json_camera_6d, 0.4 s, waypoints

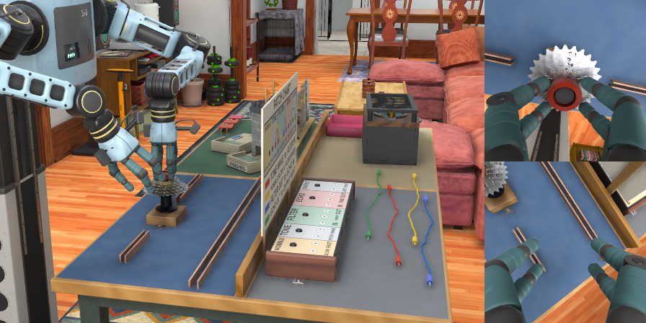R -211 42 1501, 48 74 47, 68 3 -73, 61, tips 19 -39 131, 19 39 131, -19 39 131, -19 -38 131. L -195 26 1758, 0 96 29, -1 29 -96, 37, tips 19 26 131, 19 -26 131, -19 -26 131, -19 26 131. Base. Camera 1482, -1 -96 -29
{"right": {"position": [-0.211, 0.042, 1.501], "rotation": [0.554, -0.675, 0.487, 0.680, 0.029, -0.733], "gripper": 0.061, "thumb": [0.019, -0.039, 0.131], "index": [0.019, 0.039, 0.131], "middle": [-0.019, 0.039, 0.131], "ring": [-0.019, -0.038, 0.131]}, "left": {"position": [-0.195, 0.026, 1.758], "rotation": [1.000, 0.000, -0.010, -0.010, 0.289, -0.957], "gripper": 0.037, "thumb": [0.019, 0.026, 0.131], "index": [0.019, -0.026, 0.131], "middle": [-0.019, -0.026, 0.131], "ring": [-0.019, 0.026, 0.131]}, "base": [0.000, 0.000, 0.000]}

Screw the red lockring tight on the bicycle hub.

{"right": {"position": [-0.211, 0.042, 1.501], "rotation": [0.555, -0.673, 0.489, 0.680, 0.028, -0.733], "gripper": 0.061, "thumb": [0.019, -0.039, 0.131], "index": [0.019, 0.039, 0.131], "middle": [-0.019, 0.038, 0.131], "ring": [-0.019, -0.039, 0.131]}, "left": {"position": [-0.195, 0.026, 1.758], "rotation": [0.528, -0.252, 0.811, 0.849, 0.150, -0.506], "gripper": 0.037, "thumb": [0.019, 0.026, 0.131], "index": [0.019, -0.027, 0.131], "middle": [-0.019, -0.026, 0.131], "ring": [-0.019, 0.026, 0.131]}, "base": [0.000, 0.000, 0.000]}
